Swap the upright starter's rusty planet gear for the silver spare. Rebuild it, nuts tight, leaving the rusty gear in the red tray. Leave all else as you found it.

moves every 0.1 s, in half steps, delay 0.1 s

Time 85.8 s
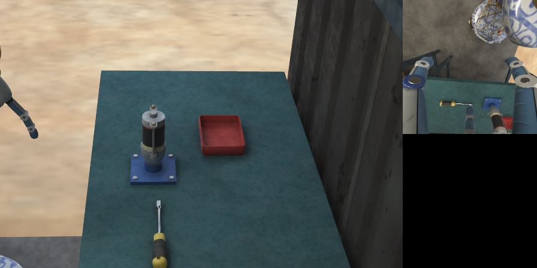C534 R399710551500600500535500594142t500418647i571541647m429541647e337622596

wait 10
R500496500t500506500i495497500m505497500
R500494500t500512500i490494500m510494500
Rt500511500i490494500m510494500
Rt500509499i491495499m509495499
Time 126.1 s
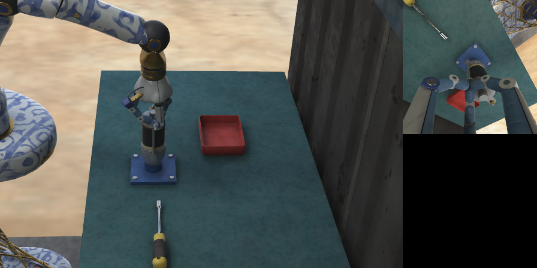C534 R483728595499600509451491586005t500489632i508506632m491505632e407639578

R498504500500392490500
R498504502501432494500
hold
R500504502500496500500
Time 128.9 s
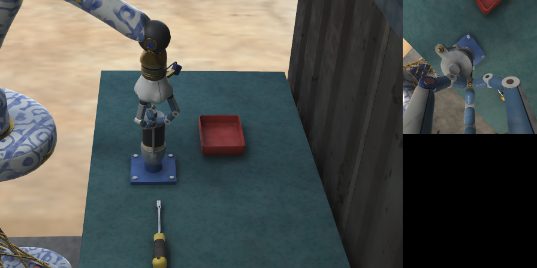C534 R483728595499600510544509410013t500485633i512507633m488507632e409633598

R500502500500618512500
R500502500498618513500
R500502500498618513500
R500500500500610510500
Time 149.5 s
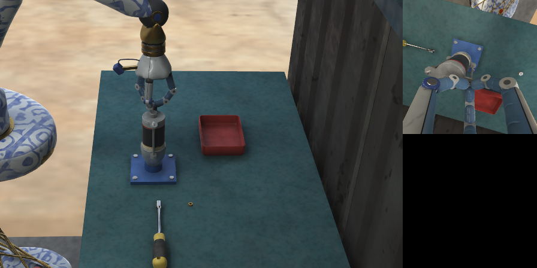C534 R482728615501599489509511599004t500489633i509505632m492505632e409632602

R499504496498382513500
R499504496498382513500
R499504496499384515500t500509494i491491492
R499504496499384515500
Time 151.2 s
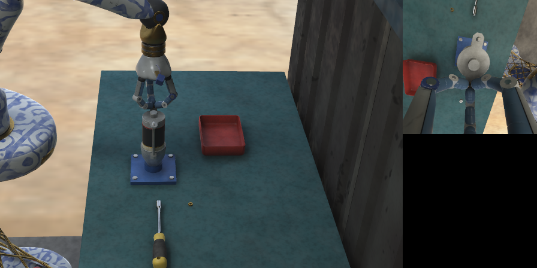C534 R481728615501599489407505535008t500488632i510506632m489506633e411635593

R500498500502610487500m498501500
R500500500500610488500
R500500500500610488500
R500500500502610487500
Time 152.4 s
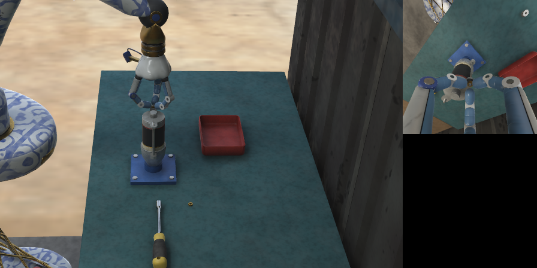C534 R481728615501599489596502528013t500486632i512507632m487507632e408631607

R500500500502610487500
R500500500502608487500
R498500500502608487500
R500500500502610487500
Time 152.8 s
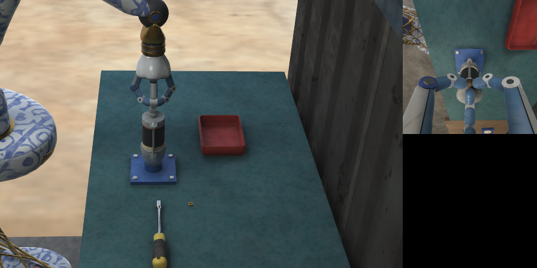C534 R481728615501599489585493448013t500486632i512507632m488507632e407631611

R500500500502610487500
R500500500502610487500
R500500500502610487500
R500502500502610487500
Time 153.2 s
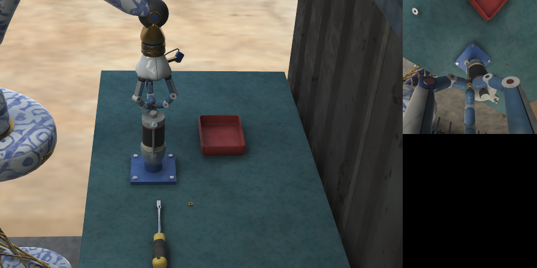C534 R481728615501599489518489402013t500486632i512507632m487507632e407631614

R500502500502608487500
R500502500502602489500
R500500500501564494500
R500500500500522498500
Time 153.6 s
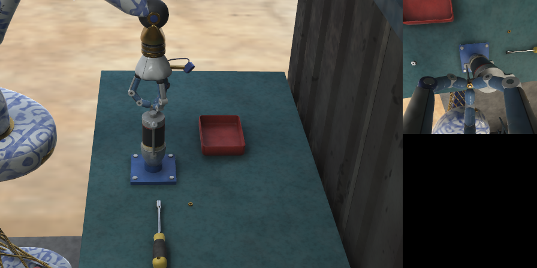C534 R481729615501599489450491414013t500486632i512507632m487507632e407631617

hold
hold
Rt500505500i496498500m504498500
hold
R498500500500498500500t500505500i496498500m504498500
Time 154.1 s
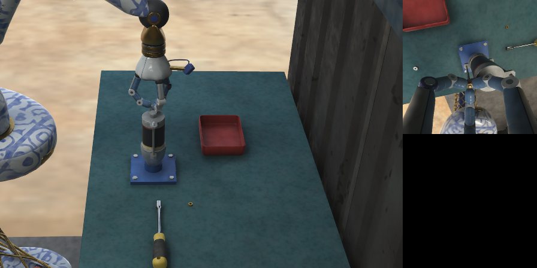C534 R481729615501599489442491419009t500488632i511506633m489506632e407631618

Rt500499500m499500500
R500500498500498500500t500502498i496498497m503498497
R500500498500490500500t500503497i495497496m504497496
R500500500499456504500t500504498
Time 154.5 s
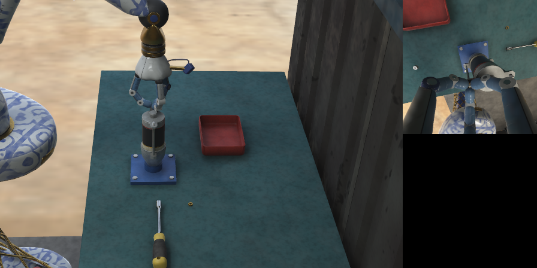C534 R481729615501599489444491418006t500489632i509505632m490506632e407631618

R500500500498418511500i497498498m504498498e503500481
R500500500498396513500
R500500498500390512500t500504498i496497497m505497498
R500500498500392512500t500505497i495496497m505497497
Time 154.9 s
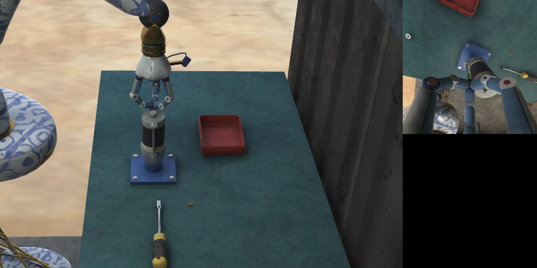C534 R481728615501599489503489401005t500489632i508505632m491505632e407631615

R500502498498392513500i494496496m506497496
R500502498498390513500t500506496i494495495m507496495
R498502498498390513500i493495495
R498502498498390513500t500507495i493495494m508496494
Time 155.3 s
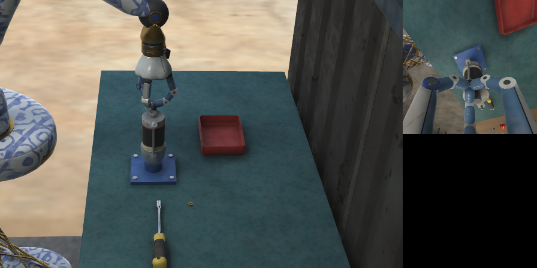C534 R482728615501599489576492436005t500489632i508505632m491505632e408631611

R500502498498392513500i492494494m509495494
R500502498501392514500
R500502498501390514500t500508494i491493493m509495493
R500502498498390513500
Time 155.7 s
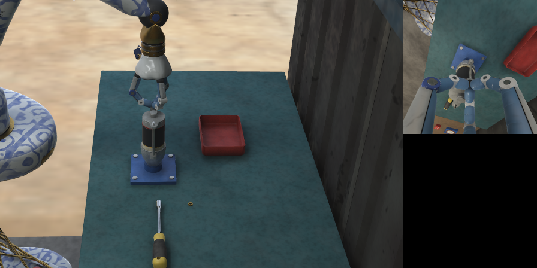C534 R481728615501599489600499502005t500490632i509505632m491505632e408631608

R500502498498392513500
R500502498498392513500
R500502498498390513500
R500502498498390513500
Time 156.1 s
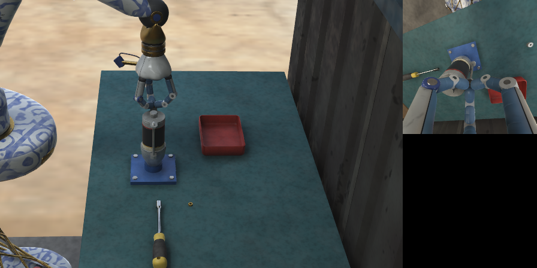C534 R481728615501599489566508574005t500490632i509505632m491505632e408632605

R500502498498390513500
R499502496498390513500
R499502496498392513500e505508473
R499502496498392513500
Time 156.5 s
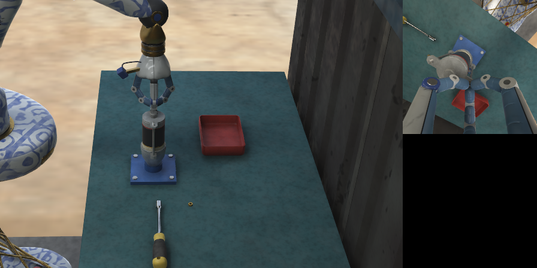C534 R481728615501599489478511597005t500490632i509505632m491505632e409632601

R499502496498392513500
R500502498498390513500
R500502498498390513500
R500502498498390513500
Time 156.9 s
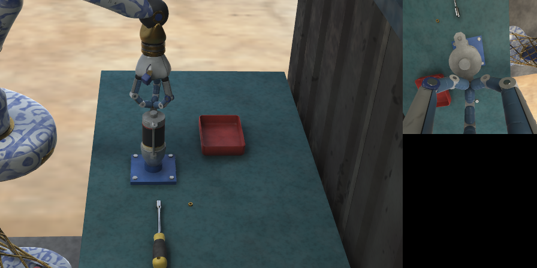C534 R481728615501599489414506550005t500490632i509505632m491505632e410634596

R499502496500398512500
R499504496500436508500
hold
R500502498500498500500
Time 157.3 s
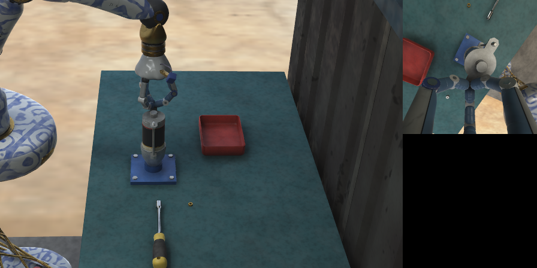C534 R481728615501599489400500494005t500490632i509505632m491505632e411636591

hold
Rt500506496i493495495m507496496
Rt500502499i498498499m503499499
R500502498500510500500t500499500i501500500m499500500
R500502498501550496500t500498500i501501500m499501500
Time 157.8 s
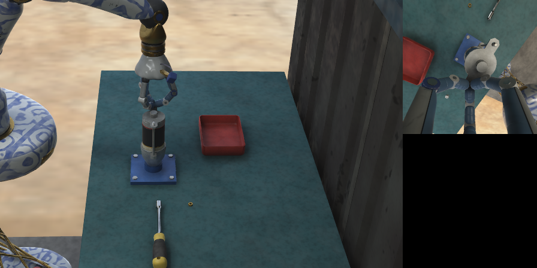C534 R481728615501599489400500493005t500490632i509505633m491505632e411636591

R500500498500594490500t500498500i502502500m498501500
R500498498500614488500t500497500i503502500m498501500
R500498500502616487500
R500498500502616487500
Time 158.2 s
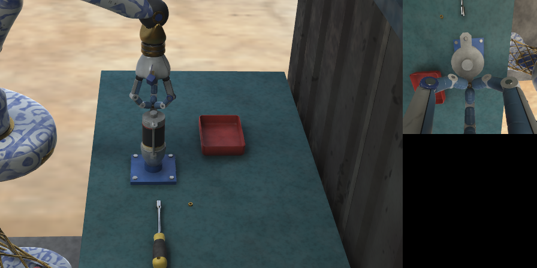C534 R481728615501599489418507558010t500487632i511507632m489507632e410634595

R500500500502614487500
R500500500502616487500
R500500500502616487500
R500498500500614488500
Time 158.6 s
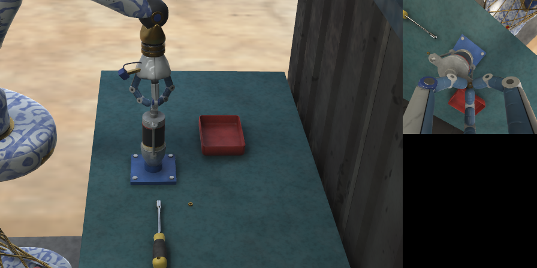C534 R481728615501599490493510599012t500486632i512507632m488507632e409633600

R500498500500614488500
R500500500502616487500
R500500500502616487500
R500500500502616487500
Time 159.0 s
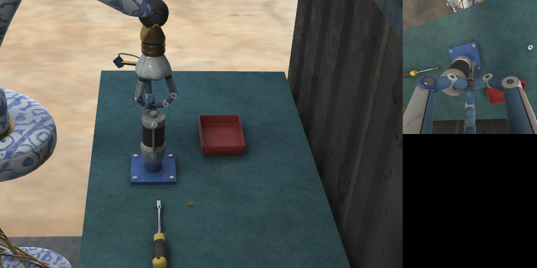C534 R481728615501599489572507569012t500486632i512507632m488507632e408632605

R500500502502616487500
R500500500502616487500m499501501
R500498500502616487500
R500498500502616487500
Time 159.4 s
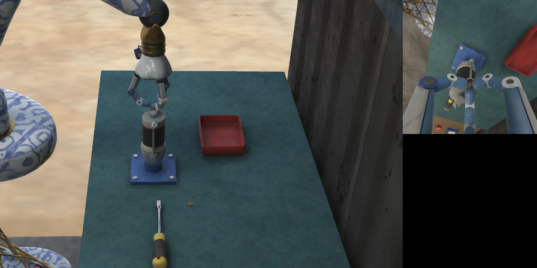C534 R481728615501599489599498489012t500486632i512507632m488507632e408631609

R500500500502614487500
R500500498500616488500
R498500500500616488500
R500500500502616487500
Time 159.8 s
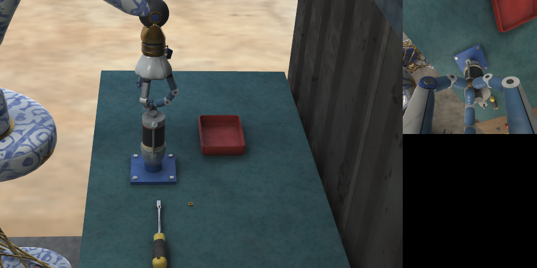C534 R481728615501599489555491417013t500486632i512507632m487507633e407631612

R500500500502614487500
R500500500502616487500
R500500500502616487500
R500502498500614488500
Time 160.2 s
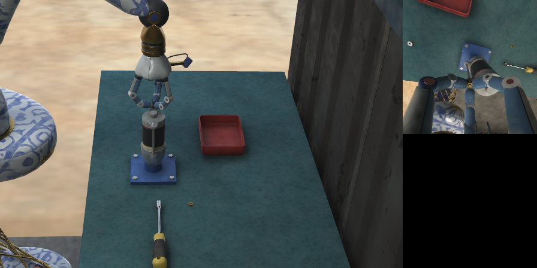C534 R481728615501599490471490405013t500486632i512507632m487507633e407631616

R500504500500616488500
R500502500500616488500e500500508
R498502500502608487500
R500502498500568492500
